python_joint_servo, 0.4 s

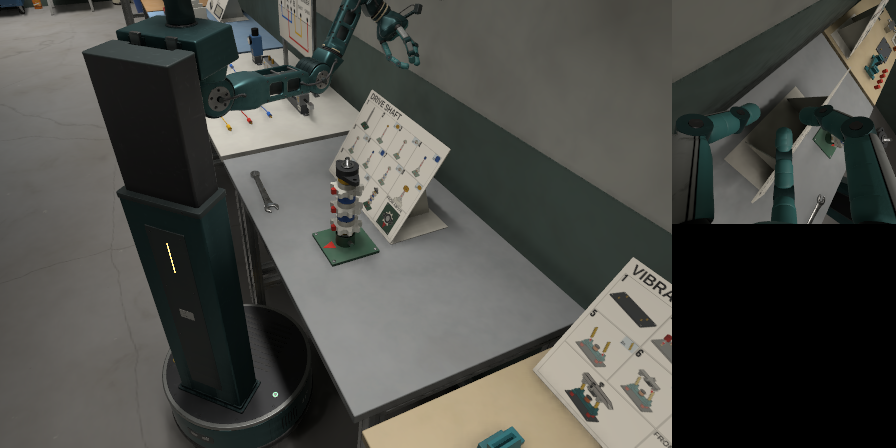R joints 25 77 69 -33 -100 139, 526 -394 366, -37 -62 -69, -91 41 12, 32, tips 0 -37 152, 24 14 153, -8 4 152. Torso joints 586. Base. Camera -835 -701 839, 73 29 -62, 37 -93 1
arm.servo_j([0.443, 1.346, 1.197, -0.577, -1.744, 2.429])
arm.gripper.move(0.032)
arm.move_thumb(0.000, -0.037, 0.152)
arm.move_index(0.024, 0.014, 0.153)
arm.move_middle(-0.008, 0.004, 0.152)
torso.move(0.586)
base.move(0.000, 0.000, 0.000)

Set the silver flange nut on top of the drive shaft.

arm.servo_j([0.368, 1.156, 1.167, -0.667, -1.537, 2.576])
arm.move_thumb(0.000, -0.037, 0.153)
arm.move_middle(-0.008, 0.005, 0.153)
